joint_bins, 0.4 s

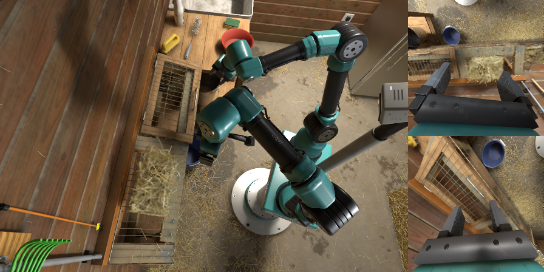R joints -28 13 105 -34 57 -31, 568 -152 1222, 36 -1 -93, -89 29 -35, 52. L joints -28 9 75 -18 105 25, 472 242 1400, 0 0 -100, 0 100 0, 94. Camera 427 527 2135, 10 -39 -92, -94 -34 4

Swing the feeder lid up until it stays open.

137 137 145 116 85 84 125 128 128 128 128 128 128 255
